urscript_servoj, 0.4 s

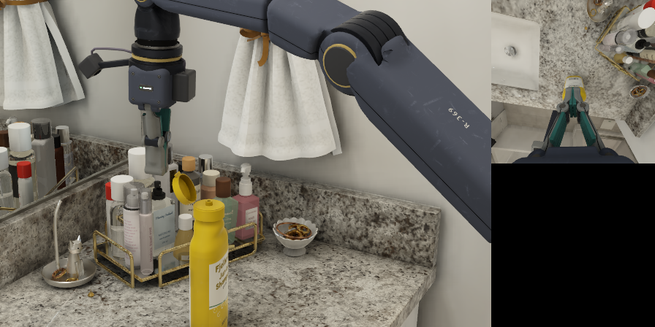R joints 0 46 -18 43 13 91 -26, 658 -67 245, 3 1 -100, 23 -97 0, 0. Camera 66 756 604, 46 -82 -34, -87 -49 1
servoj([0.0086, 0.8044, -0.3072, 0.7541, 0.2334, 1.5805, -0.4530])
rq_move(255)

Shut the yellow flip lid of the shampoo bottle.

servoj([-0.0102, 0.7726, -0.3050, 0.9127, 0.2260, 1.4551, -0.4684])
rq_move(254)
